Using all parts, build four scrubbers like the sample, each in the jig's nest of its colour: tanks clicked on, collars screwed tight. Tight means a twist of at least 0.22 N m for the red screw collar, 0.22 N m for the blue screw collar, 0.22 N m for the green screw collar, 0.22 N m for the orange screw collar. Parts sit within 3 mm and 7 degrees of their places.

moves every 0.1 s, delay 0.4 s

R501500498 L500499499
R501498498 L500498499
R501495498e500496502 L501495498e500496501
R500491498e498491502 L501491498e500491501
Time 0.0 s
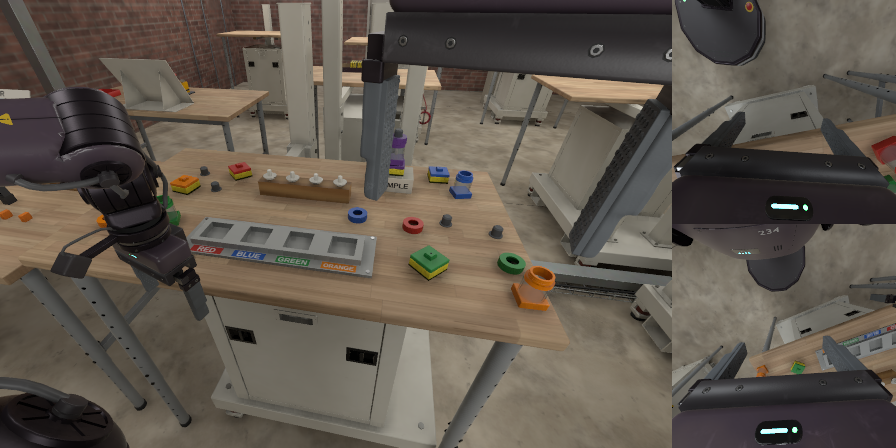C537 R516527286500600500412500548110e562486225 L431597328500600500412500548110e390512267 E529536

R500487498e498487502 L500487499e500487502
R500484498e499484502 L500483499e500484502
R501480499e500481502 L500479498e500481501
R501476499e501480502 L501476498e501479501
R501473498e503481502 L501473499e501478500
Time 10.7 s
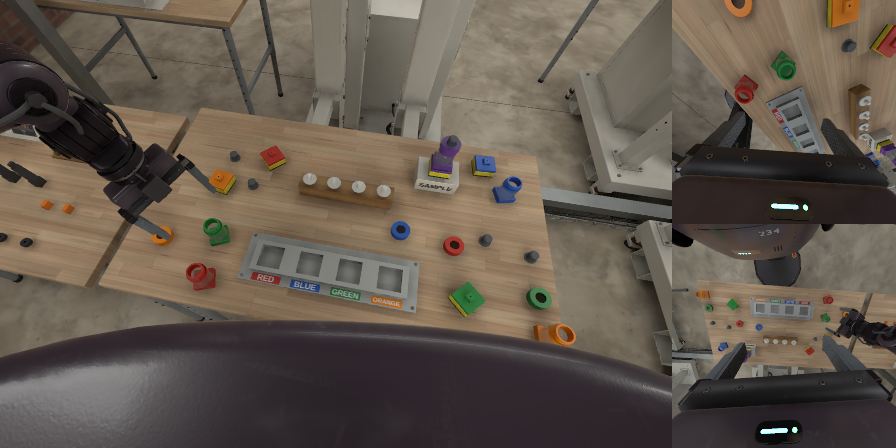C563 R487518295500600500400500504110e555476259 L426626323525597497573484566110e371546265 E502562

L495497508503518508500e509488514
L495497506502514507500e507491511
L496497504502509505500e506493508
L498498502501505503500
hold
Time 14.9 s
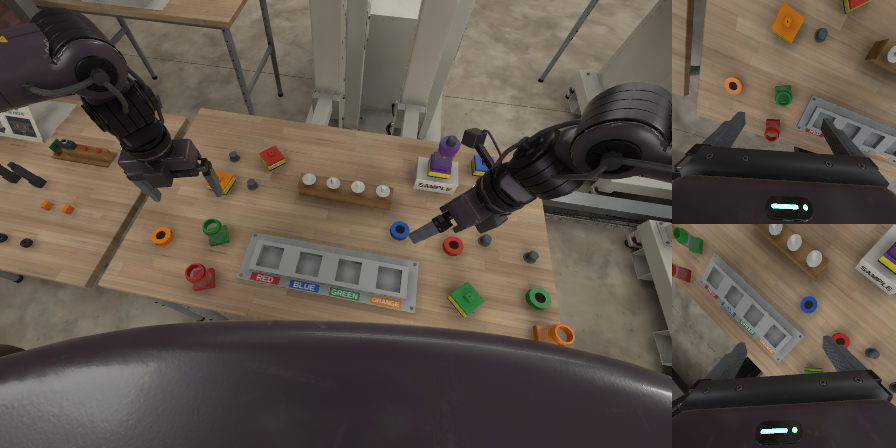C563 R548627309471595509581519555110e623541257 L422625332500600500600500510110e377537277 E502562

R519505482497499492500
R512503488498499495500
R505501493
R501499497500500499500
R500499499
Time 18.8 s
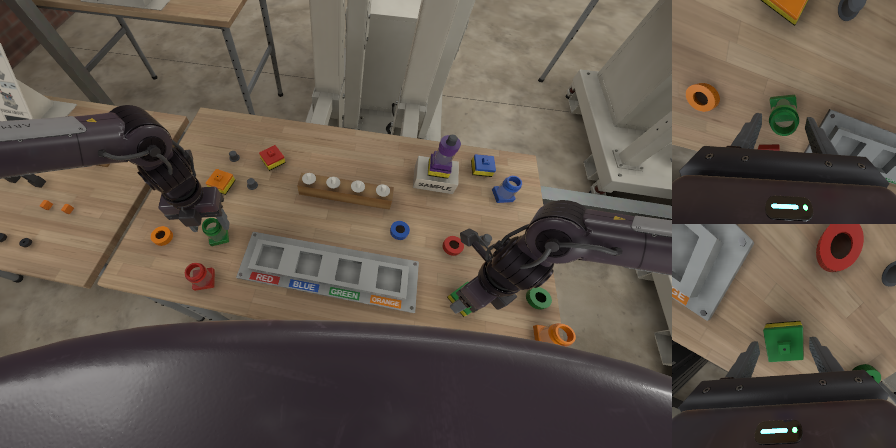C563 R569666290500600500583500556072e622553260 L422660330500600500600500508062e381548284 E502562

R500500499 L500500499
L500499499500501500467
hold
hold
hold
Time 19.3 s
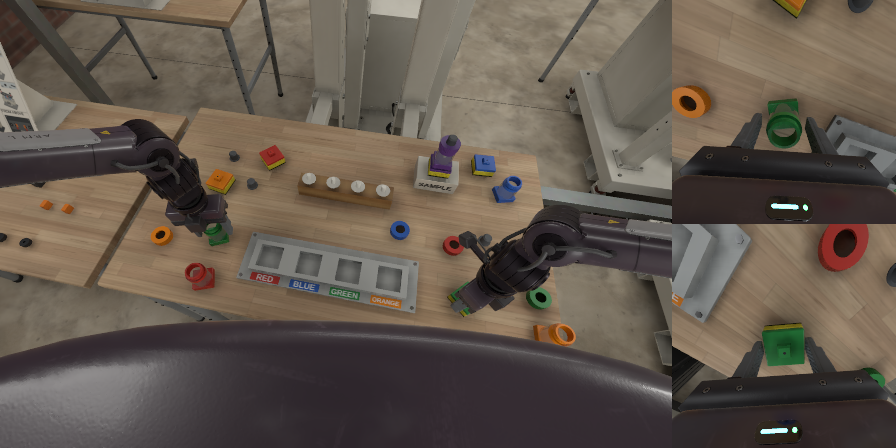C563 R569667290500600501583500555051e622554260 L422664330500600500600500508062e382550286 E502562

hold
hold
hold
hold
R498493499500501500500
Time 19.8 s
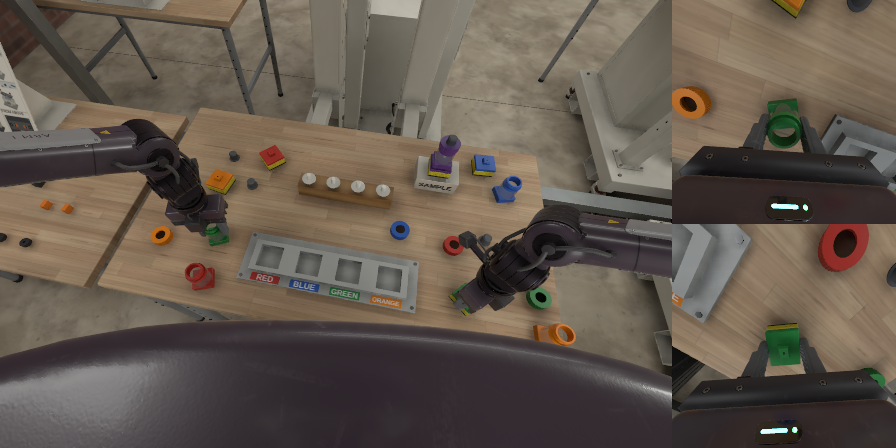C563 R569667290500600500583500556043e622554260 L422664330500600500600500507042e382550286 E502562

R493486501500503500500
R482483503499506499500
R471483506499509499500
R461486509499513499500
R455490510499515499500
R452494510498516500500
R451497510498517500500
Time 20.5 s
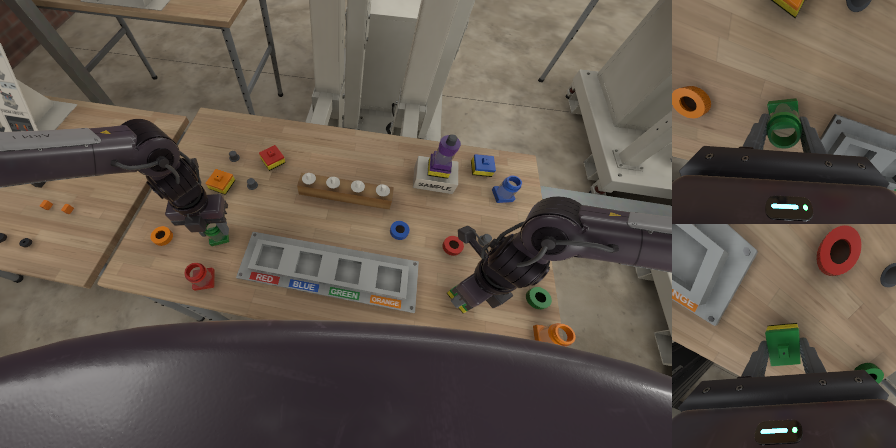C563 R563661292500600500587500550043e619553267 L422664330500600500600500507042e382550286 E502562

R451499510499517500500
R452499510499517500500
R452499510499517500500e456507530
R452498510499516500500e456505526
R457499509499514500500e458499522
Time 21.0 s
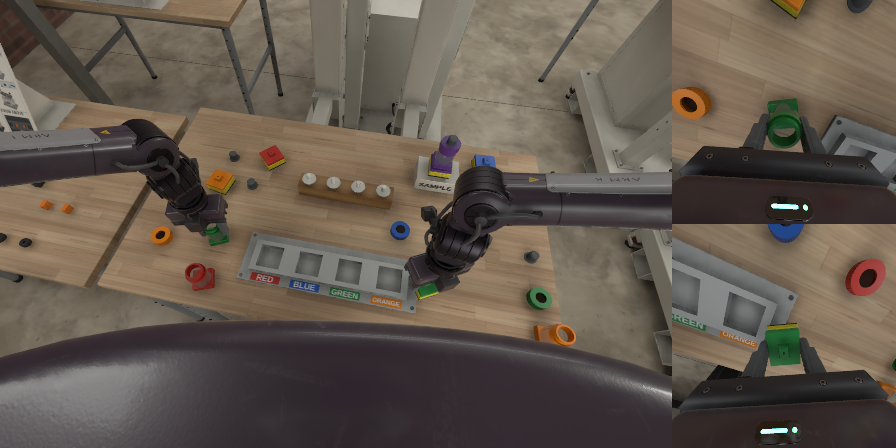C563 R538658297501600496597500522043e601558289 L422664330500600500600500507042e382550285 E502562

R462500508499513500500e463498517
R470500507500511501500e471500511
R477500505500508501500e479504506
R486500503500505500500
R493500501500503500500
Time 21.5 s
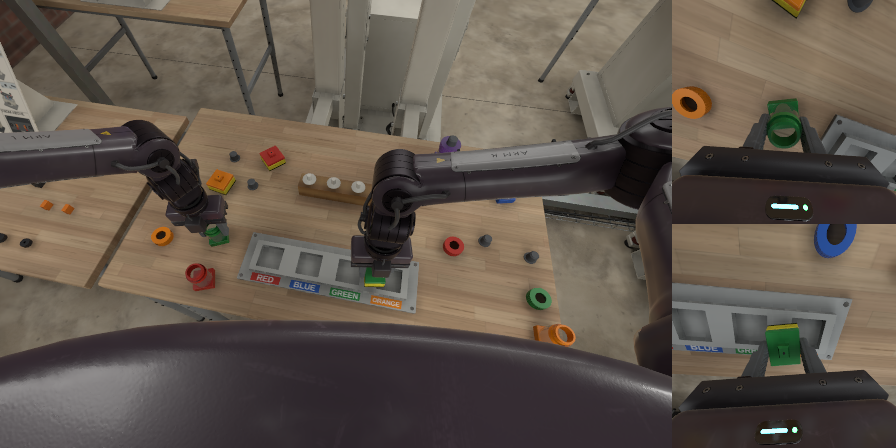C563 R511658303500600494600499491043e579561302 L422665330500600500600500507042e382550285 E502562

R497500500500502501500
hold
R501499499500500500500
hold
hold
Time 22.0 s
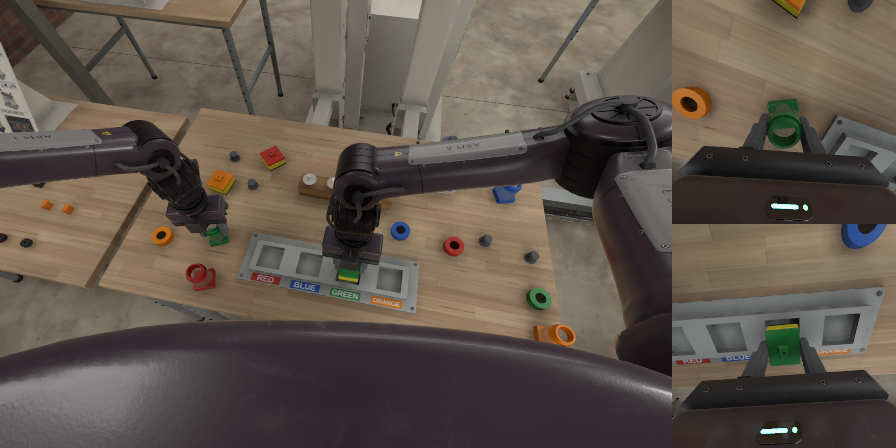C563 R503658305499600493598500481043e572562304 L422665330500600500600500507042e383550285 E502562

hold
hold
R502500499
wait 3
R501503498
R501507498
